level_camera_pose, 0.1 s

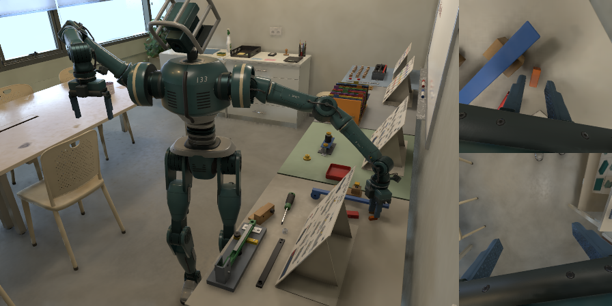R -479 442 1160, 0 100 0, 98 0 -19, 110. L 541 886 1163, 0 100 0, 16 0 -99, 31. Base. Camera 925, -2 46 89, 100 3 0
R380610540500600500598500481110 L635721541500600500516500401031 B500500500

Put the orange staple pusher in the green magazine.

L636724541500600500516500401031
